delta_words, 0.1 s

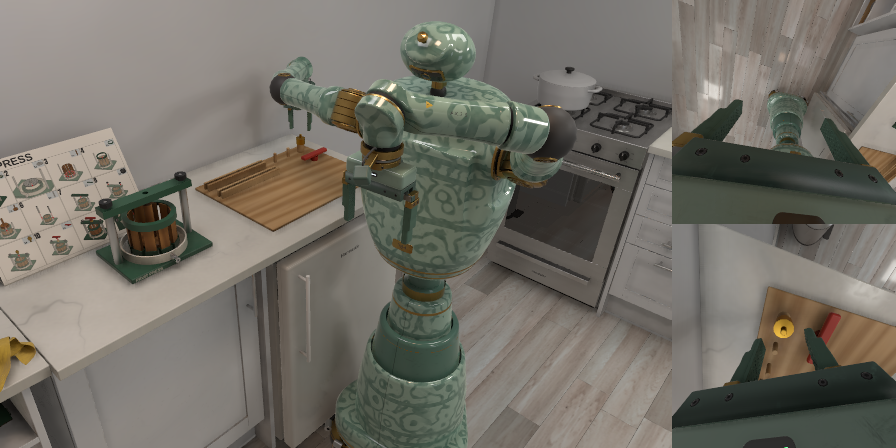R -117 783 1970, 0 100 0, 98 0 -21, 56. L 81 515 847, 0 100 0, -79 0 61, 110. Base. Camera 894, 1 52 85, 100 -2 0

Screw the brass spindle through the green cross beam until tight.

R away 1 tipaway 0 L right 0 B500500500
